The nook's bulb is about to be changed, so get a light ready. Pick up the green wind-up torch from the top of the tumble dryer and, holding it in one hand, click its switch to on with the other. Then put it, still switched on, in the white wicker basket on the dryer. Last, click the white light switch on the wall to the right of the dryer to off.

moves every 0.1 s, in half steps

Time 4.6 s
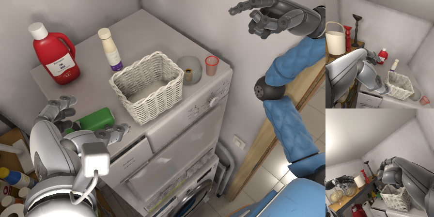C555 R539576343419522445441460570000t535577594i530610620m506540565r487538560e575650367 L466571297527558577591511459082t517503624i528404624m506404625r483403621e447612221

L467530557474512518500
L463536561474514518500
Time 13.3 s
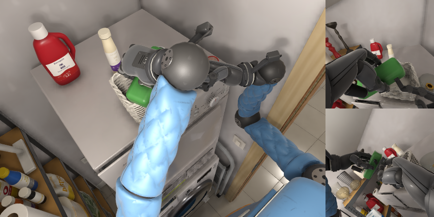C555 R510611340429503430430490570000t535577594i530610620m506540565r487538560e565689364 L482597346499590543587522456053t517498624i526428625m506428624r485428621e480608257

R498474486
R500474488
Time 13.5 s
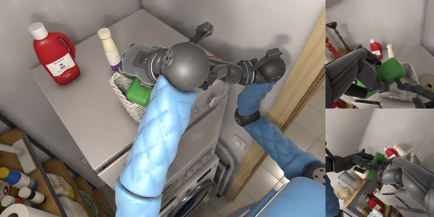C555 R509607339430503429429490570000t535577594i530610620m506540565r487538560e564687364 L482597346499590543587522456053t517498624i526428625m506428624r485428621e480608257

R502474488
R502474486
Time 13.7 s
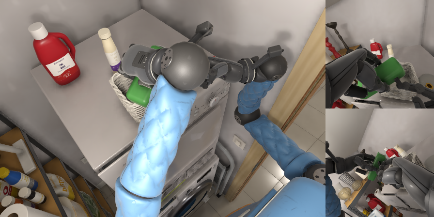C555 R509605338429503429429490570000t535577594i530610620m506540565r487538560e563684364 L482597346499590543587522456053t517498624i526428625m506428625r485428621e480608257

R500476488
R500484490
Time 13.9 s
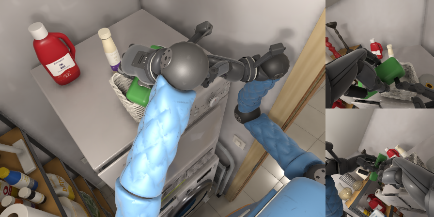C555 R509603337429503429429490570000t535577594i529609621m506540565r487538560e563682364 L482597346499590543587522456053t517498624i526428625m506428625r485428621e480608257

Ri500501500
R500494494 L504502496
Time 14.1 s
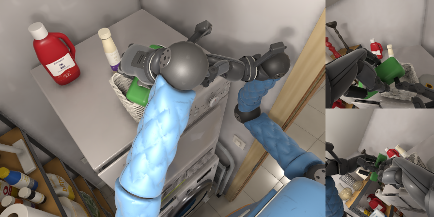C555 R509602337429503429429491570000t535577594i529609621m506540565r487538560e563681365 L482596346500590543587521456053t517498624i526428625m506428625r485428621e480608257

hold
R502496496i500502499
R516500500
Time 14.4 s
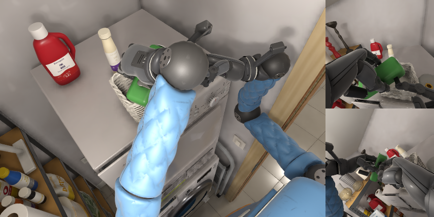C555 R509602337429502429430491570000t535577594i529608621m506540565r487538560e563681365 L482596346500590543588521457053t517498624i526428625m506428625r485428621e480608257

R534504505i500503499
R546508513502498504500i500503499
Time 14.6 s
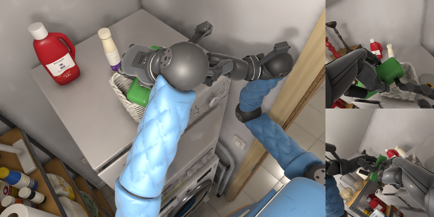C555 R513603338429502429429490570000t535577594i530610621m506540565r487538560e565682365 L482597346499590543587521456053t517498624i526428625m506428625r485428621e480608257

R550514515500496506500i500501500
R540524509494490514500i500499500 L498500500500504504500
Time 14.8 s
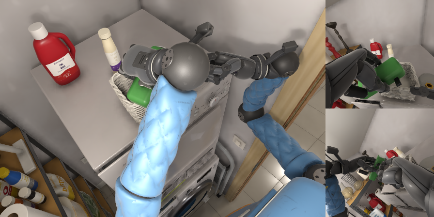C555 R518604340430500428429488569000t535577594i530611620m506540565r487538560e568685366 L482597346499590543587522456053t517498624i526428625m506428625r485428621e480608257

R524538502488482520500 L494506506498510510500
R514564490486476516500 L488514514496516514500e488506498
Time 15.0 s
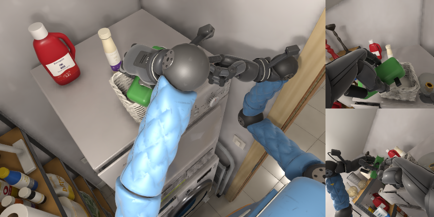C555 R522607341433494426427486567000t535577594i530610621m506540565r487538560e567694364 L482598347498590543586524454053t517498624i526428625m506428625r485428621e478608257

R514588482484474506500e517614460 L484518522496522518500e484508500
R516600478486478496500e537608459 L486520528494526520500e482514508
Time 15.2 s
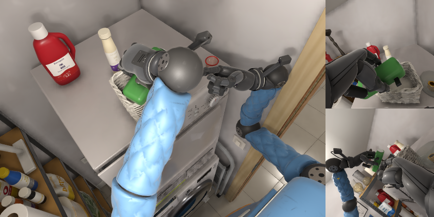C555 R523618340443485419420487559000t535577594i530610620m506540565r487538560e569707359 L480601351494591541579530446053t517498624i526428625m506428625r485428621e476609257

R516602478490482490500 L493522536492528522500e488520518
R514600480492484484500 L497524544492526522500
